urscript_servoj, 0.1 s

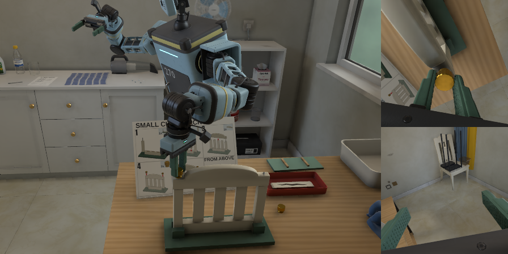R joints 71 68 -10 134 -101 65 22, 451 -262 539, 81 51 -29, 55 -83 9, 110. L joints 101 72 -73 65 84 -97 -78, 472 628 264, 0 0 -100, 94 33 0, 27. Torso joints 466. Base. Camera 912 1336 812, -51 -75 -43, -83 55 3
servoj([1.2395, 1.1901, -0.1694, 2.3344, -1.7637, 1.1331, 0.3762]) # right
rq_move(0) # right
servoj([1.7622, 1.2517, -1.2785, 1.1365, 1.4588, -1.7010, -1.3594]) # left
rq_move(193) # left
set_torso([0.466])
set_base([0.000, 0.000, 0.0000])

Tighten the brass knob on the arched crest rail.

servoj([1.2437, 1.1884, -0.1723, 2.3346, -1.7650, 1.1356, 0.3777]) # right
servoj([1.7504, 1.2460, -1.2622, 1.1306, 1.4464, -1.7118, -1.8823]) # left
rq_move(219) # left
set_base([0.000, 0.000, 0.0001])
